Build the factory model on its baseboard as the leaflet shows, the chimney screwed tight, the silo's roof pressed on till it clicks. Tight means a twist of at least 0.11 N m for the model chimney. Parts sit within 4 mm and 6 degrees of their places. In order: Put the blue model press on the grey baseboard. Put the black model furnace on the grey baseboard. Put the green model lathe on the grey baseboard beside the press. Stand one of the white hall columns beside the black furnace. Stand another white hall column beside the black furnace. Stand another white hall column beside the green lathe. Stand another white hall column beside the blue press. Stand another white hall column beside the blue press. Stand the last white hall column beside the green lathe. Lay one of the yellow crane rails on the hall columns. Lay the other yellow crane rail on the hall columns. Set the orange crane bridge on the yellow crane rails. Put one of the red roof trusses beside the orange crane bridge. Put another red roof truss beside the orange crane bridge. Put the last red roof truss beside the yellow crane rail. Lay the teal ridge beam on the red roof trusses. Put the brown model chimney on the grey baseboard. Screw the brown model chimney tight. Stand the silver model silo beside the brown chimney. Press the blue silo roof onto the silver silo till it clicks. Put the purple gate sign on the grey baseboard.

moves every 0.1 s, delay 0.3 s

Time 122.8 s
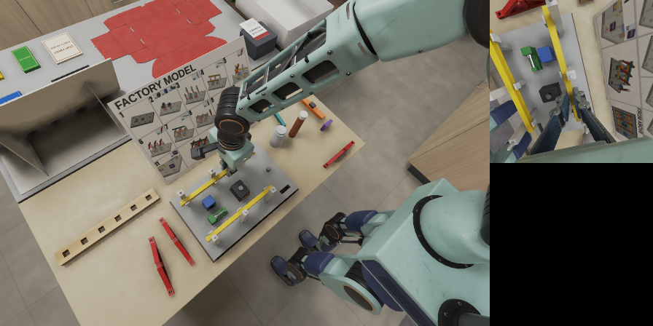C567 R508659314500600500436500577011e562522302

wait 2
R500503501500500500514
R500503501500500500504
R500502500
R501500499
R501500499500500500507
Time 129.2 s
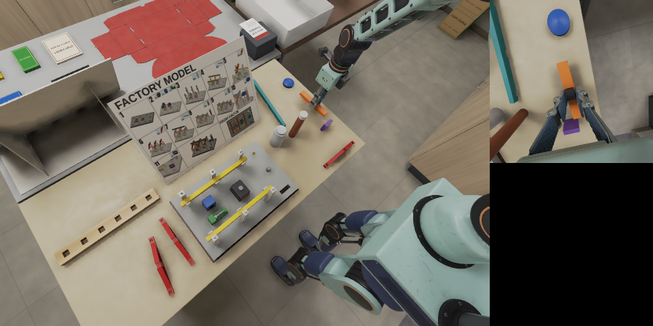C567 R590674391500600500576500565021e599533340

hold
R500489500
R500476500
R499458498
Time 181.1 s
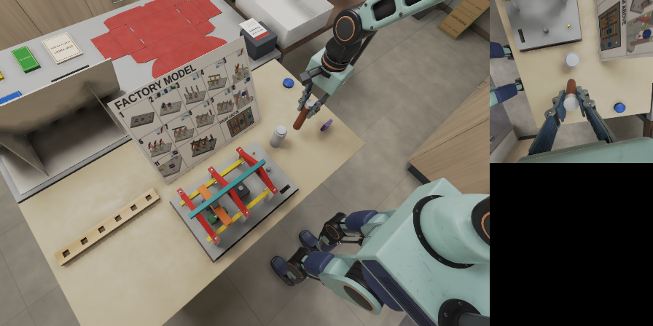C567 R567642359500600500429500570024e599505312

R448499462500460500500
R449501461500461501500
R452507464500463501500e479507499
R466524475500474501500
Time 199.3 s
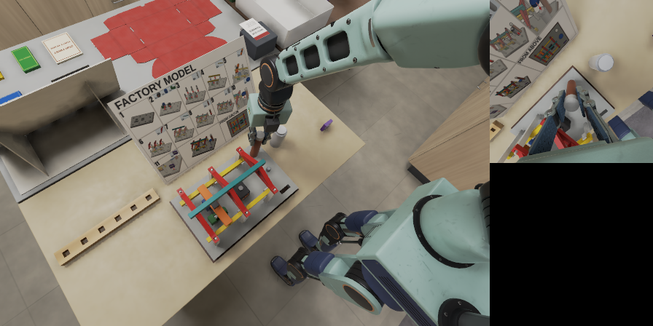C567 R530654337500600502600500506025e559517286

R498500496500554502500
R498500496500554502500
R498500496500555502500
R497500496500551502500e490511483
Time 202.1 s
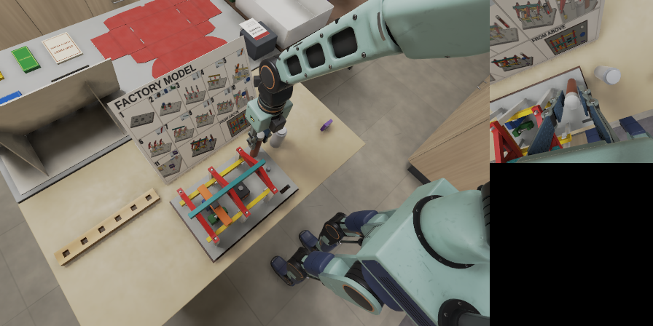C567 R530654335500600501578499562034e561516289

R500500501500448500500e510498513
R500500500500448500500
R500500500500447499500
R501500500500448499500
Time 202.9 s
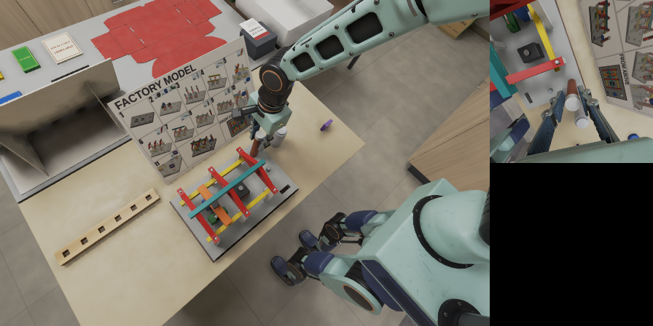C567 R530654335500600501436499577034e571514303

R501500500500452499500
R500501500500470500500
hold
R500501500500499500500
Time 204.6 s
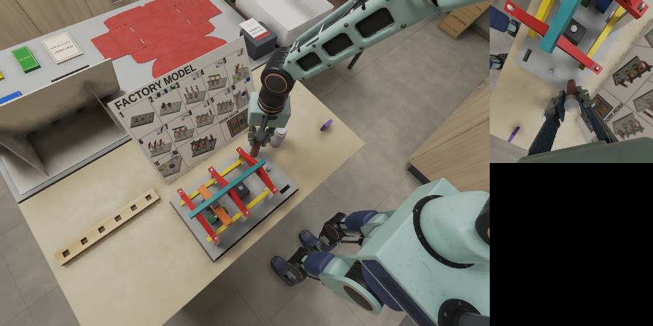C567 R530654335500600501401500513025e576514310

R501500499501553501500
R502500499501553501500
R502500499501553501500
R502500498500553500500e487501480
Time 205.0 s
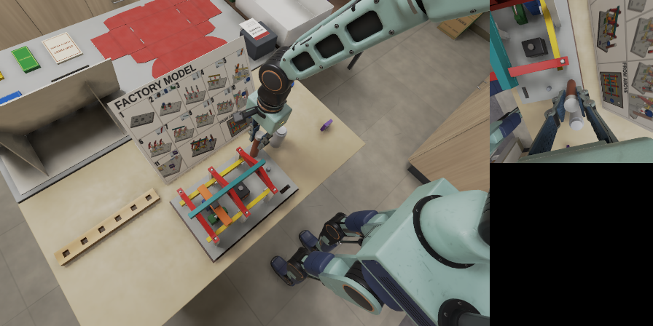C567 R530654336500600501440500580025e571514304

R502500498500552500500
R502500497500552500500
R502500497500552500500
R501500497500553500500
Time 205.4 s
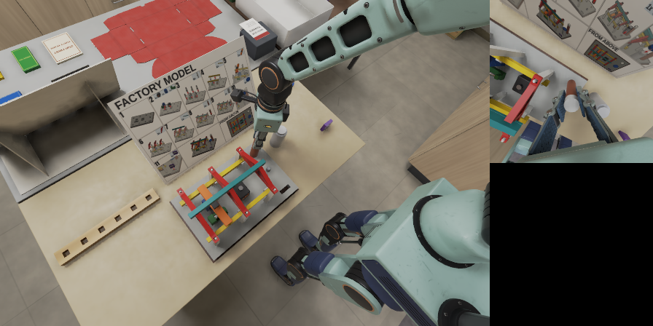C567 R530654336500600501516499599025e566515297

R501500496500553500500
R501499496500552501500
R500499496499553501500e487506481
R500499496499553501500
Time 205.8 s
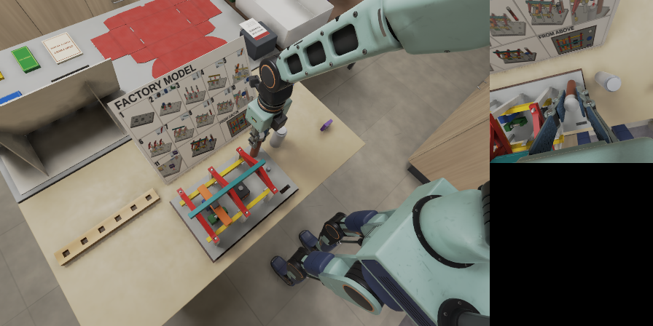C567 R530654336500600501582499557025e561516290

R499499496499552501500
R499499496499553501500
R498499496499553501500
R498499496500553502500
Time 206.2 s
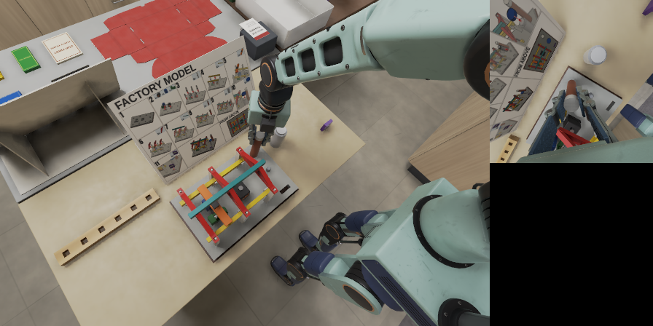C567 R530654337500600502598500482025e556519282

R498499496500554502500
R499500497500553501500e489512482
R500500498500543502500
R502500498500521501500
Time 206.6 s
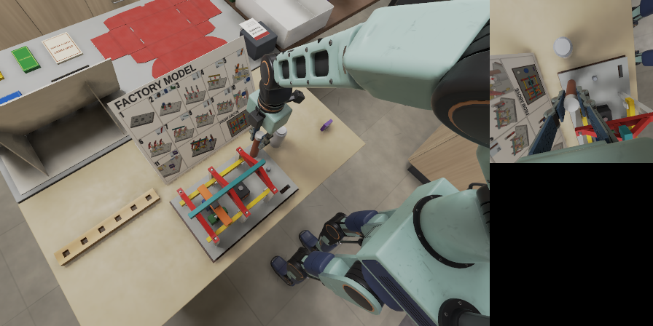C567 R530654336501600501556501417025e551523276

R502500498500507500504
R503500497
hold
hold
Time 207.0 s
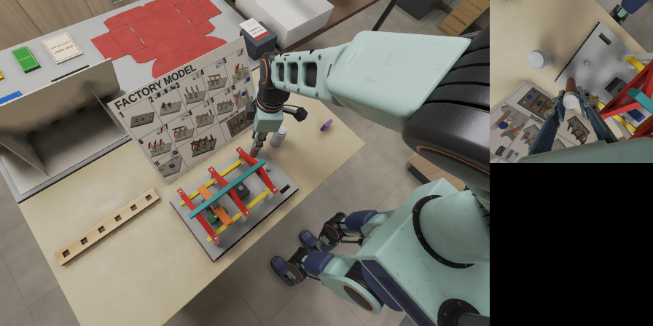C567 R529654336500600501503501400025e548527272

hold
R503500497500500500514
R503500497500500500511
hold
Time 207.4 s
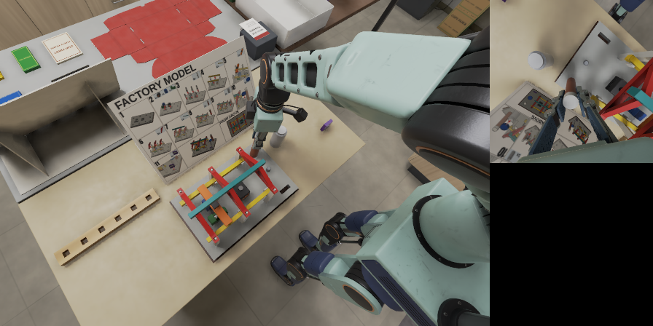C567 R529654336500600501501501400025e548527271

hold
R500494500
R500484500
R501468501500499500500
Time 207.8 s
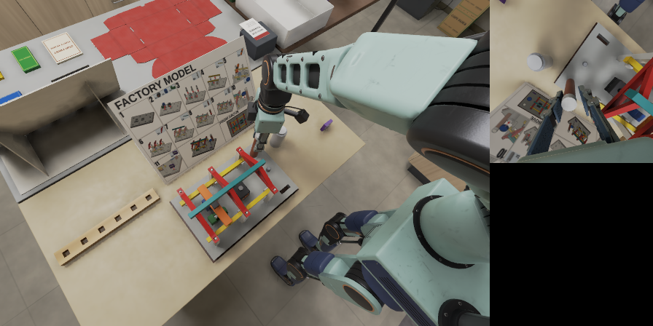C567 R530654335500600501501501400036e548527271

R503451502500497500500e518476486
R514449510500488500532
R529465520500474499500
R540490529499465499500
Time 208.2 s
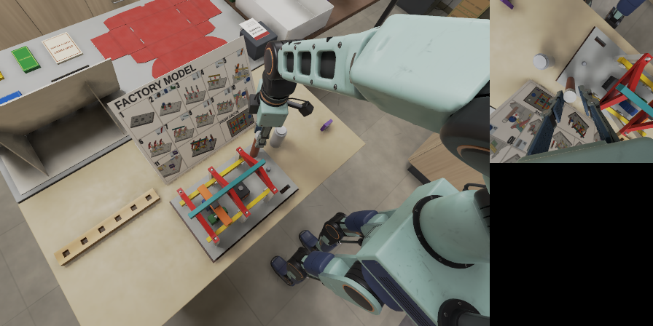C567 R530644336500600501502501400036e551523269

R541514530499464499500
R534532525500470499500
R522545516500480500500
R511546507500489500500
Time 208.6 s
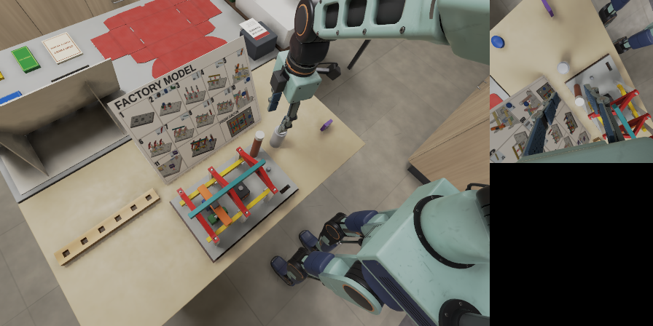C567 R543633345499600500541501409068e561512273

R505536503
R501521500
R500509500
hold
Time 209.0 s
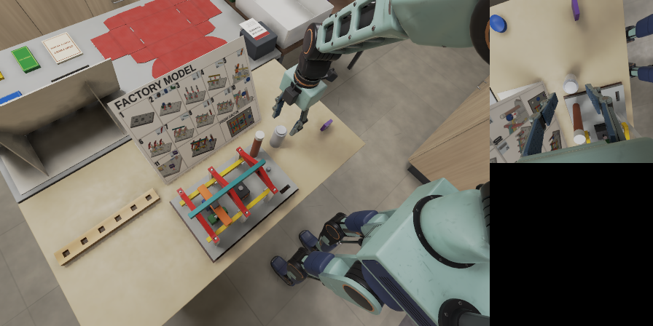C567 R552651351500600499563500423068e560517289

hold
hold
hold
R501507501
R501514503
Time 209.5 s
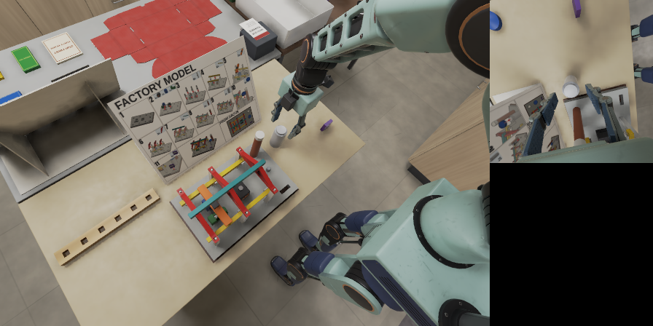C567 R552655351500600500563500423068e558520292

R501522503e492515510
R500526501
R500525500
R500519500
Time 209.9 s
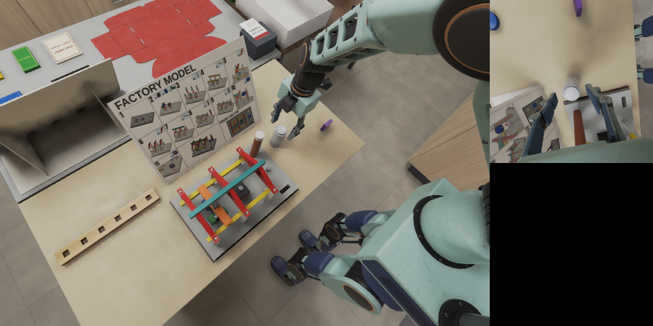C567 R552659352500600500563500423068e557522294

R500510500
hold
hold
R500499500500500500460
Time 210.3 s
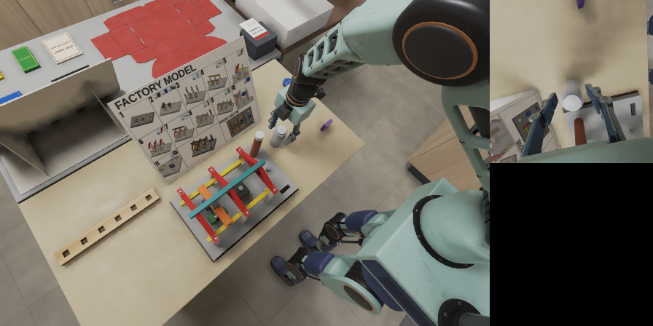C567 R552669352500600500563500423068e554528298

R500500500500500500460
R500500500500500500460
R500500500500500500460
R500500500500500500460
R500500500500500500490
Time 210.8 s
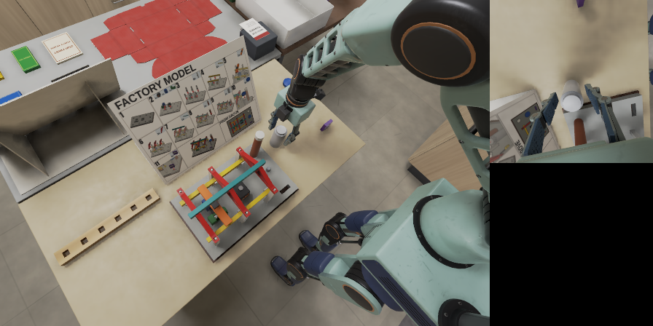C567 R552669352500600500563500423061e554529299

R500500500500500500490
R500500500500500500490
R500499500
R500492500
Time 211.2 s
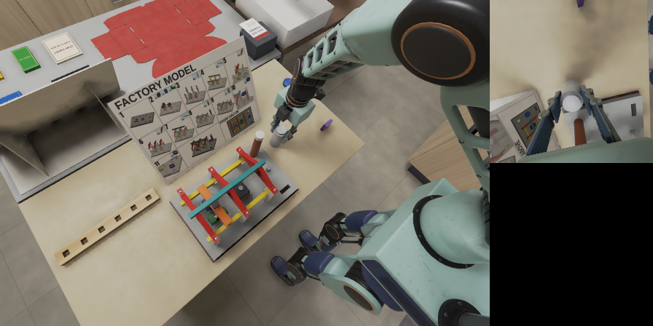C567 R552669352500600500563500423042e554529299

R500484500
R500481500
R500483500
R500489500
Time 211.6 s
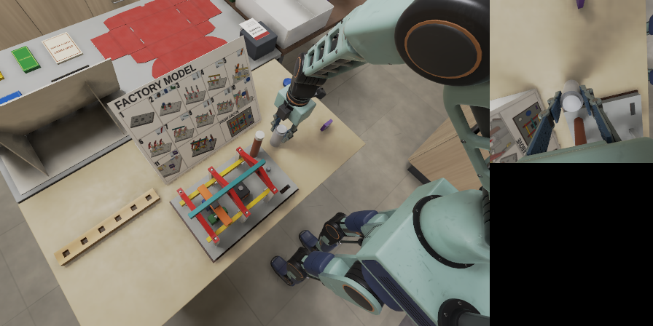C567 R552666352500600500563500423042e555528298

hold
hold
hold
R500489500500499500500
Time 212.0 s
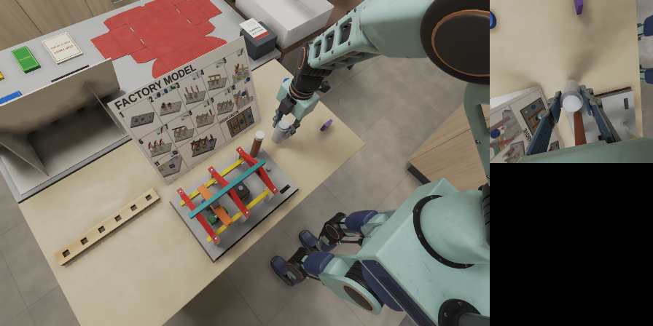C567 R552660351500600500563500423042e556524295

R500476499500497500500
R499460495500490500500
R497450491500481500500
R496456486500470499500
R495471483500463499500e519479483
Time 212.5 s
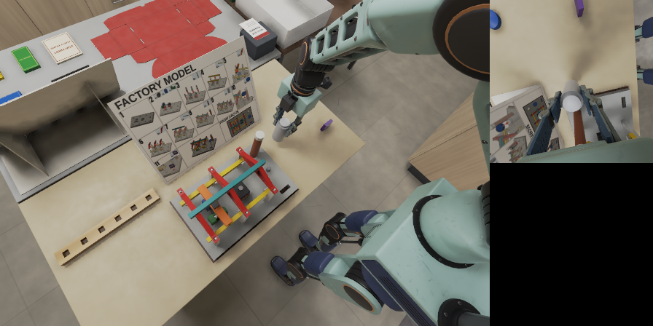C567 R552656351500600500565500424042e558521293

R493486481499460499500
R493494481499460499500
R494498482500460500500
R494499481499460500500
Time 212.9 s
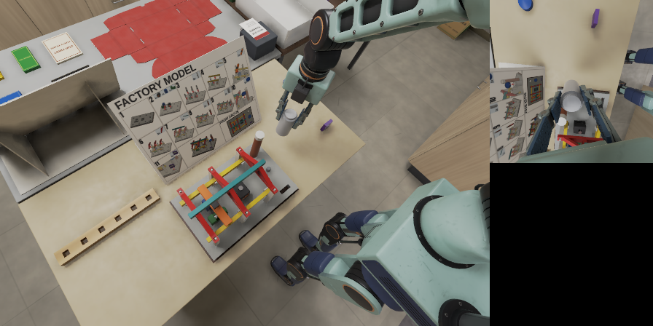C567 R550638346500600501590501456042e568508284

R493499481499460500500
R493500482499460500500
R494500482500460500500
R494501481500460500500
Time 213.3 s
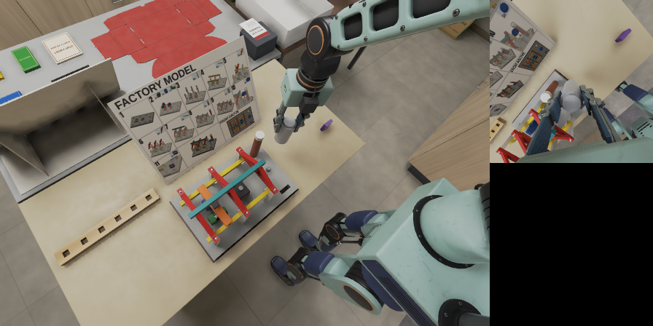C567 R548637338500600500599500516042e574504282

R494506481499461500500
R494514482499461500500
R494529485499468500500
R496542489500476500500e476519514
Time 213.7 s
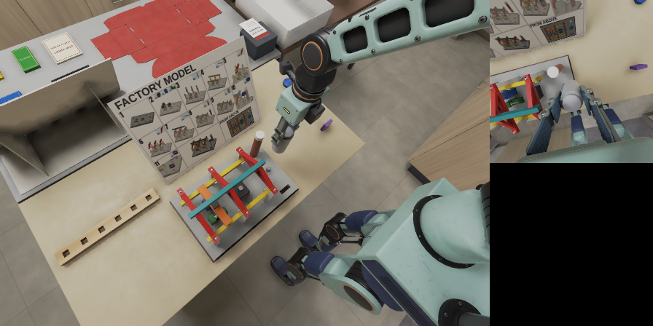C567 R545637329501600500572499570042e578501282

R498540494500487500500
R500528497
R500513500500500501500
hold
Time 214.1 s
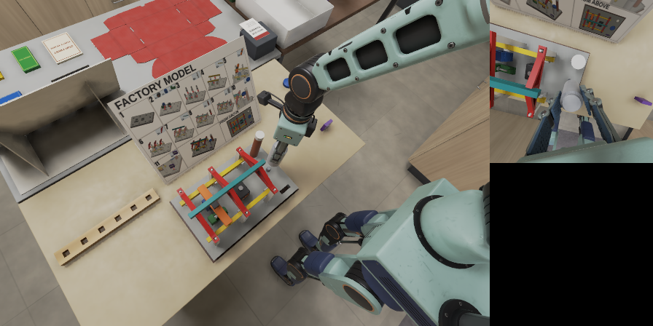C567 R542649323501600500530500595042e573506287

hold
R500500500500500500500
R501500500
hold
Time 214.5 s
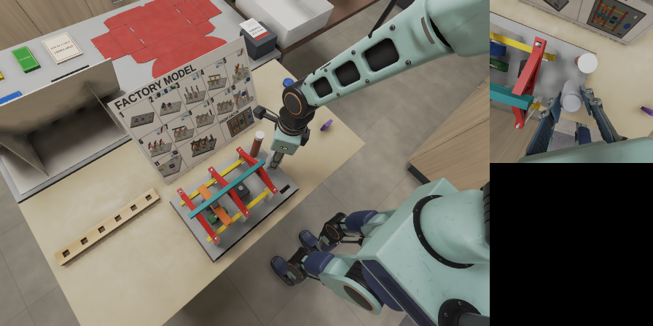C567 R542656322501600500526500596042e569510290

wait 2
R498502499
R497504498
R497505498
R499504499
R500504500
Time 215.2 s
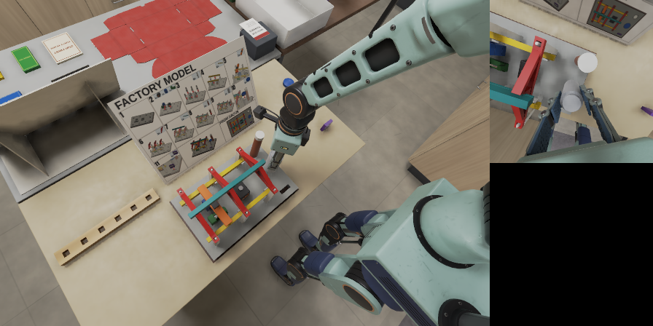C567 R542657322501600499526500596042e568510290

R500505500
R500509500
R501512500
R500510500
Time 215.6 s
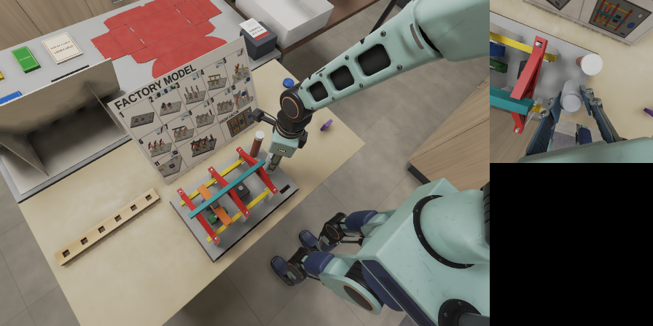C567 R542659322501600500526500596042e567511291

R500505500
R500502500
hold
hold
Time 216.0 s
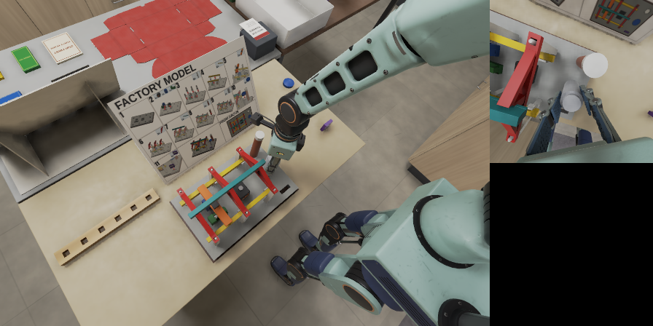C567 R541663322501600500526500596042e565514293

hold
hold
R500502500500500500514
R500502500500500500512
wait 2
R500494500
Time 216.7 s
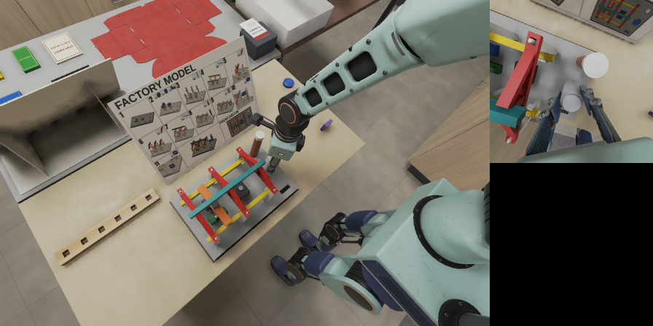C567 R542663322501600500526500596043e565514293

R500485500
R501470502
R502454506
R506455519500499500516
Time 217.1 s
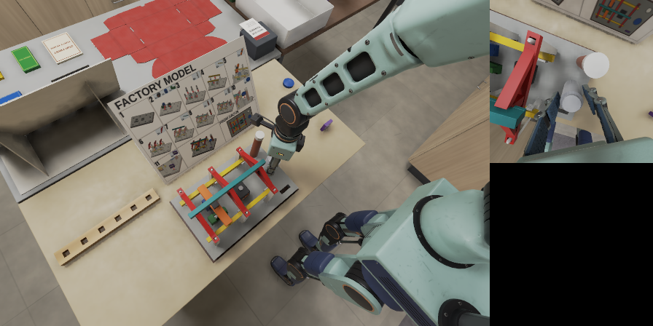C567 R541663322501600500526500596054e565514293

R511472539
R515487556500499499500
R516497561
R517500560500498500500e500514531
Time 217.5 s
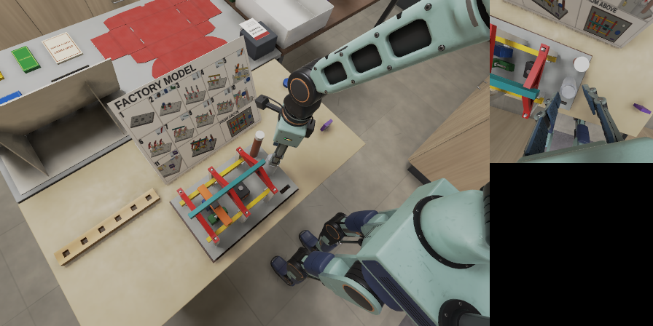C567 R543647325500600500526500597056e575505288

R517500560
R517500560
R517500560501499500500
R517500560501498501500
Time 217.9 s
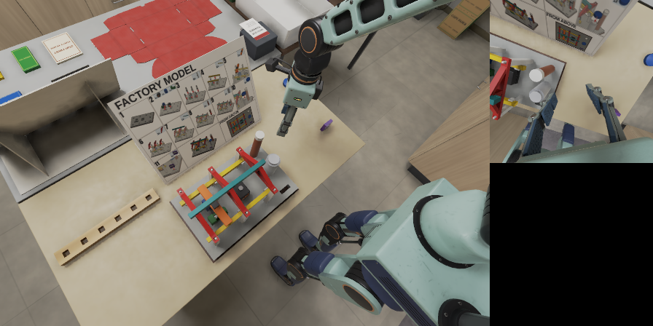C567 R549643351501600499524501597070e577508300

R516500559
R517500559501499500500
R517501560501498500500
R516503559
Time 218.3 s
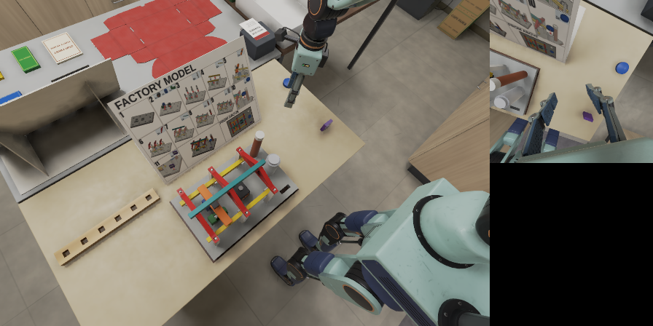C567 R556643377501600499522501598070e579516315

R516506558501499501500
R514517550
R510533537
R505544522
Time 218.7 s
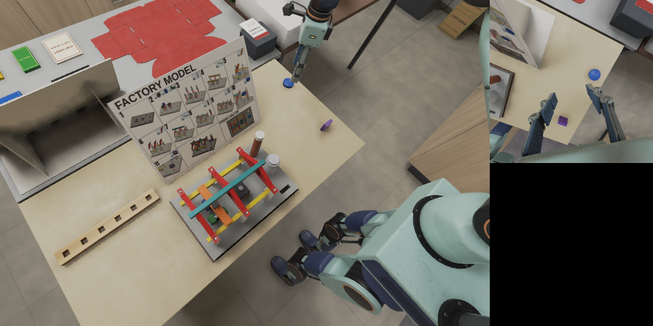C567 R564644403501600499520501598070e583530330

R502548509502499500500e496533512
R500544502
R498533500
R499521499
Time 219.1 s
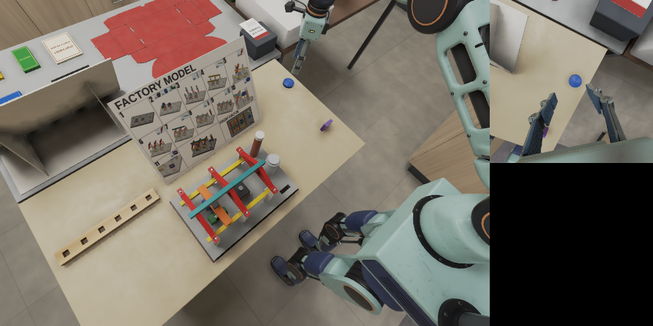C567 R568656420500600498519501598070e586549343

R500509499
hold
hold
hold
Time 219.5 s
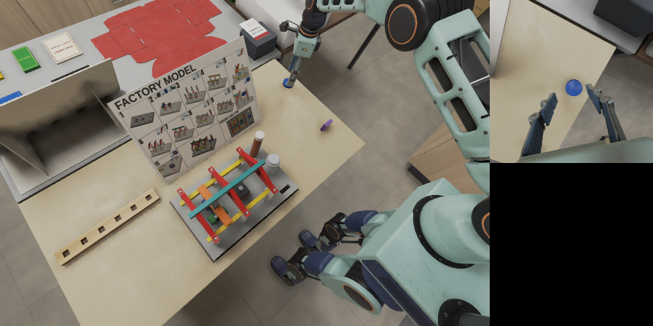C567 R568671420500600500518500598070e585558345

hold
R500508503500501500500
R500517506
R501523504
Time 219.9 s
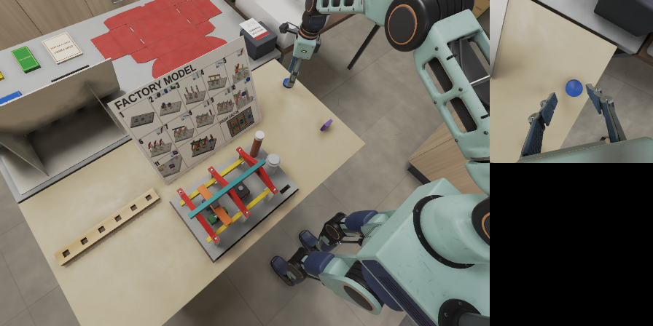C567 R568671420500600500518500598070e585558345

R501521502
R501512500
R500504500
hold
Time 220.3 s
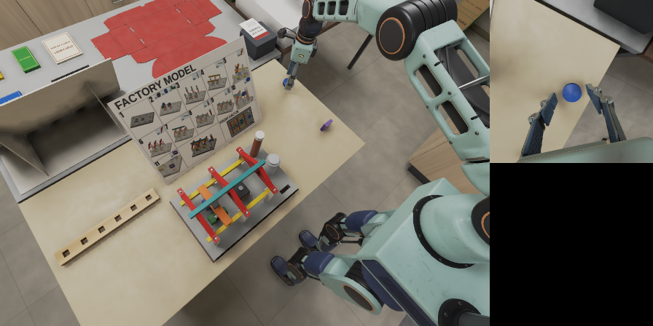C567 R568679421500600500519500598070e585565347

R500500500500500500460
R500500500500500500460
R500500500500500500460
R500500500500500500460
R500500501500500500460
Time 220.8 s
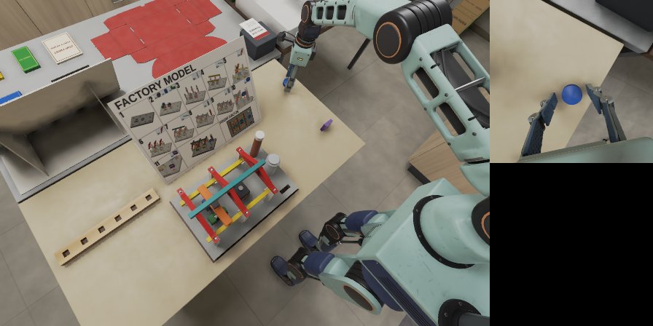C567 R569681422500600500519500598070e586567348

R500500500500500500490
R500500500500500500490
R500500500500500500490
R500499500
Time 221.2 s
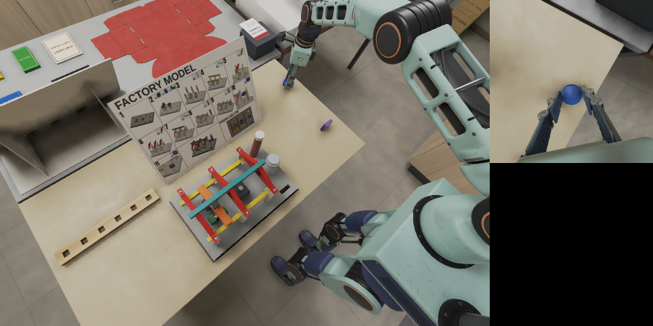C567 R568681422500600500519500598045e586567348

R500492500
R500485500
R500481500
R500483500
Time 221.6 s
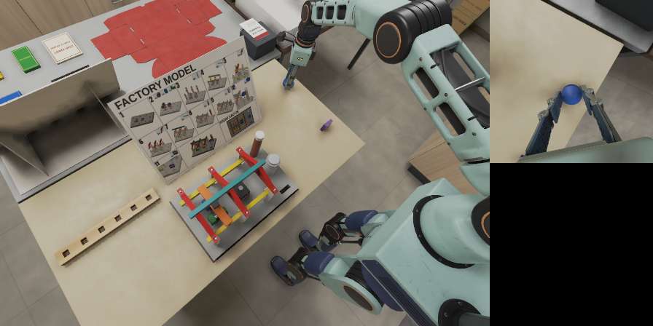C567 R569680422500600500519500598044e586567348

R500489500
hold
hold
hold
